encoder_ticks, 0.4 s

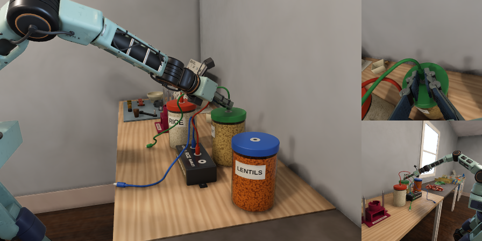R joints 38 59 53 89 38 0 -90, 790 80 224, 74 44 -51, 50 -87 -1, 14. Torso joints 383. Base. Camera 456 -828 487, 18 93 -32, 98 -20 -4
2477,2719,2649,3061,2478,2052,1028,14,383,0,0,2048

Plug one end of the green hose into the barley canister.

2447,2731,2608,3037,2480,2067,1038,0,382,0,0,2048
